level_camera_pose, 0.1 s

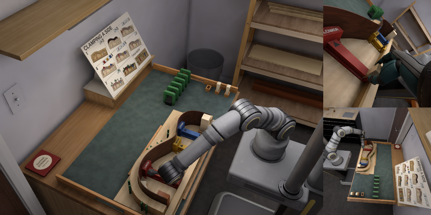R 69 1021 658, 1 100 1, 44 -2 90, 20, tips 13 16 104, 13 61 105, 5 37 60. Base. Camera 1105, 0 69 72, 100 -1 0
R517755414501600501544498590020t500500500i500500500m500500500 B500500500

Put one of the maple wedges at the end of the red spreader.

R517751414501600501544498590019m500500504
